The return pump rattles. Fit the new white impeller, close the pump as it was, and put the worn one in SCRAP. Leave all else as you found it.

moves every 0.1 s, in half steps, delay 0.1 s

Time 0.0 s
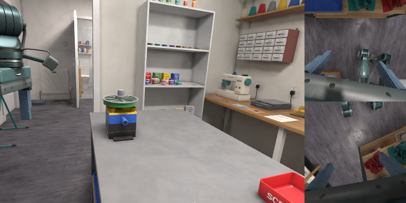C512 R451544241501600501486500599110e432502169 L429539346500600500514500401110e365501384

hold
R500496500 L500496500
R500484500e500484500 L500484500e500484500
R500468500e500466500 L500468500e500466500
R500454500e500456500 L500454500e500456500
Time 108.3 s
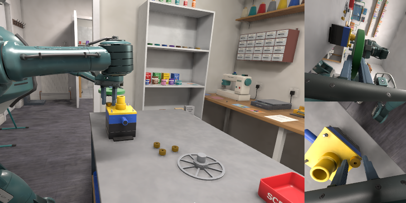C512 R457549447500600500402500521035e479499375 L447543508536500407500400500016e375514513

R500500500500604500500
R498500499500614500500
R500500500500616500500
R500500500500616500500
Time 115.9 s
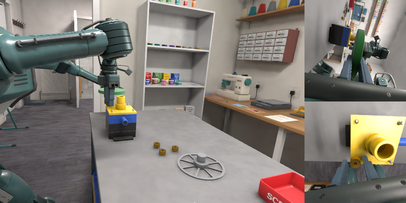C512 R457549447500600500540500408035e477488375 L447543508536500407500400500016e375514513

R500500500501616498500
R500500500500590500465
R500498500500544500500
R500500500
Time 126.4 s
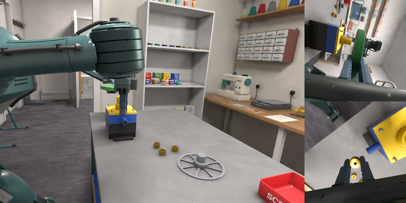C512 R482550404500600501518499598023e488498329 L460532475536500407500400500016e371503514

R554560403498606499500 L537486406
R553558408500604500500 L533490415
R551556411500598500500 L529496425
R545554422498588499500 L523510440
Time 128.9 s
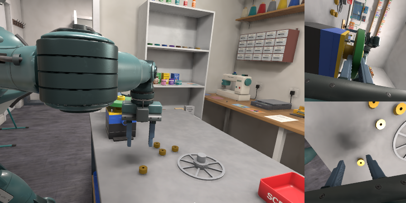C512 R495558386500600500599500516052e485501314 L469543450536500407500400500016e383508510

R459434596500490500500e519466591
R458432598500488500500e512464597
R458434598500488500500e505462601 L495498507
R460438599500490500500 L493500517
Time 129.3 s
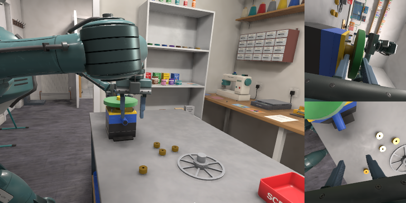C512 R487545404500600500597500523052e487495329 L469544450536500407500400500030e383509510

R460444599500490500500 L489500529
R460450594500490500500 L485500538
R462456586502490501500 L483504545
R467466575503492500500 L481510545
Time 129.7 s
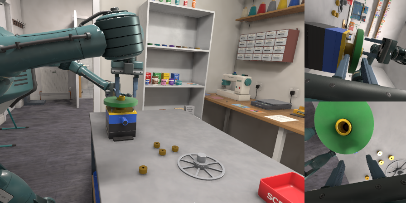C512 R478533425500600499595500530052e485488351 L467543456536500407500400500030e380508511

R475480563501494498500 L482514539
R480496552500494500500 L487516532
R486508534 L492512521
R495514514 L496506509
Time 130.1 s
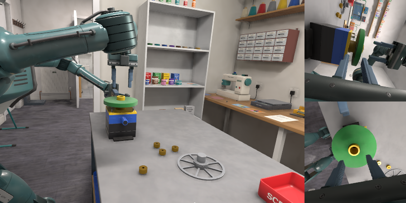C512 R472528439500600500594500535052e481485366 L463546465536500407500400500030e378510512

R499512502
hold
hold
hold
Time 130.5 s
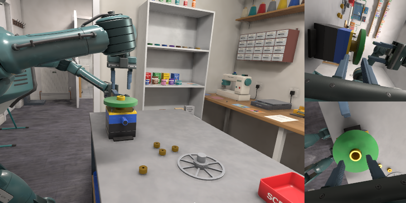C512 R471530441500600500593500536052e480487367 L463547466536500407500400500030e377510512

hold
hold
R501502498
hold
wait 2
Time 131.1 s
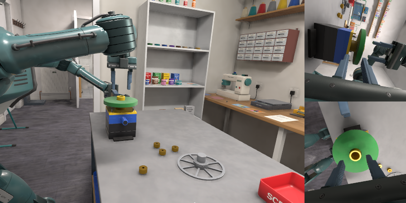C512 R471531441500600500593500536052e480487367 L463547466536500407500400500030e377510512

R500516500
R500532500
R500542500
R500540500
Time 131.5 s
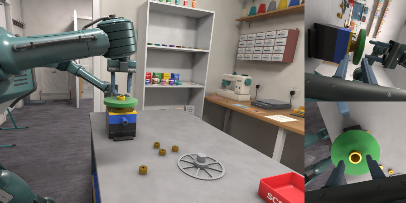C512 R471535441500600500593500536052e481488367 L463547466536500407500400500030e377510512

R500532500
R500520500
R500510500
R500504500500498500500
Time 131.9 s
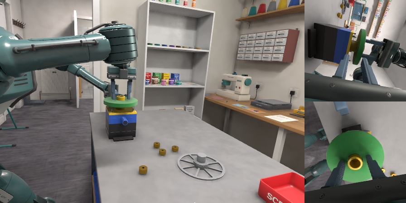C512 R471541441500600500593500536052e482492367 L463547466536500407500400500030e377510512

hold
R500500500500500500460
R500500500500500500460
R500500500500500500460
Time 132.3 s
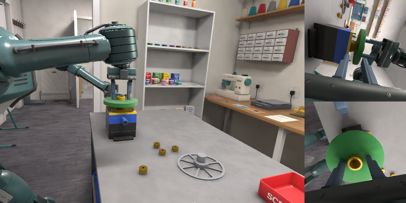C512 R471541441500600500593500536047e482492367 L463547466536500407500400500030e377510512

R500500500500500500460
R500500500500500500466
hold
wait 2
R500466500
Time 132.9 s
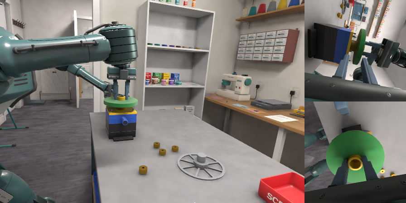C512 R471541441500600500593500537033e482492367 L463547466536500407500400500030e377510512

R502434494
R513432460
R529454420
R543478393
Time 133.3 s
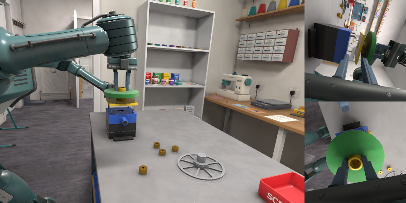C512 R473530435500600500593500537033e482487364 L463547466536500407500400500030e377510512

R546498383e521502383 L501500498
R545516380
R542530385
R536560403
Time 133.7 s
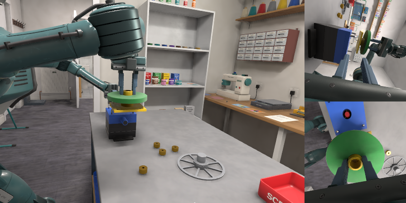C512 R484532408500600500593499537033e487490333 L463547466536500407500400500030e377510512

R527586426
R517598455
R508596479
R504586491
